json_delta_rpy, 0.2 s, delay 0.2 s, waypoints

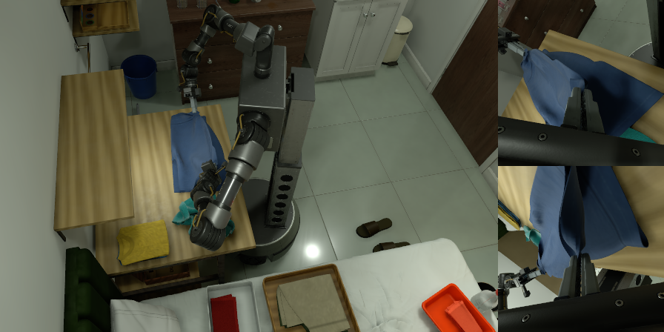R 379 -246 845, -21 77 -60, -33 -63 -70, 4. L 234 137 899, -1 -80 -60, -50 53 -69, 4. Base. Camera 88 1170 2429, -1 -57 -82, -100 -6 5

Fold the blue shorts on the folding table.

{"right": {"position": {"x": -10.1, "y": -1.2, "z": -14.9}, "rotation": {"roll": 0.3, "pitch": -6.6, "yaw": 3.5}, "grip": 0.05}, "left": {"position": {"x": -18.2, "y": -2.4, "z": -31.8}, "rotation": {"roll": 1.9, "pitch": -7.2, "yaw": -3.6}, "grip": 0.05}, "base": {"forward": 0.0, "left": 0.0, "turn_left": 0.1}}
